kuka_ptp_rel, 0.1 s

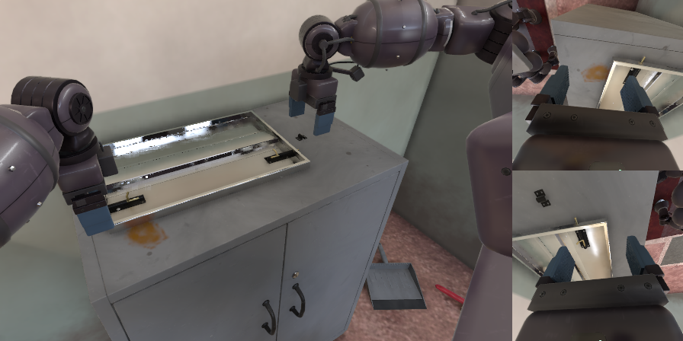R joints 105 97 -75 113 -78 86 153, 617 -371 124, 1 0 -100, -92 38 -1, 85. L joints 108 47 -64 85 89 -98 -52, 740 72 106, 0 0 -100, 92 -38 0, 85. Torso joints 134. Camera 306 199 460, 50 -62 -60, -77 -63 1

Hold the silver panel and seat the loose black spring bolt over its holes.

END
